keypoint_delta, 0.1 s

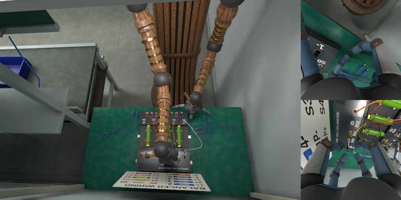R -2 1213 141, 13 99 4, 57 -11 81, 40, tips 0 -30 179, 29 0 179, 0 30 179, -30 0 178. L 190 1445 504, 0 100 1, 24 -1 97, 20, tips 0 20 162, 146 0 157, 0 -20 163, -146 0 157. Base. Camera 1466, -9 92 39, 99 10 0

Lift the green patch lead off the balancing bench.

R500500500498500497503499504t500501500i500500500m500500500r500500500 L488512500499500502497499493t500500500i500500501m500500500r500500500 B500500500
